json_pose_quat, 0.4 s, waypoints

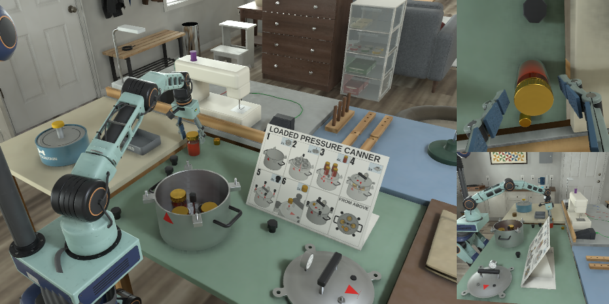R 719 213 845, 17 1 -98, -11 99 -1, 84. Base. Camera -410 -775 1692, 69 49 -53, 56 -83 -4
{"arm": {"position": [0.719, 0.213, 0.845], "rotation": [0.088, -0.053, 0.995, 0.002], "gripper": 0.084}, "base": [0.000, 0.000, 0.000]}

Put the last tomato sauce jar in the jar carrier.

{"arm": {"position": [0.719, 0.213, 0.836], "rotation": [0.088, -0.050, 0.995, -0.001]}, "base": [0.000, 0.000, 0.001]}
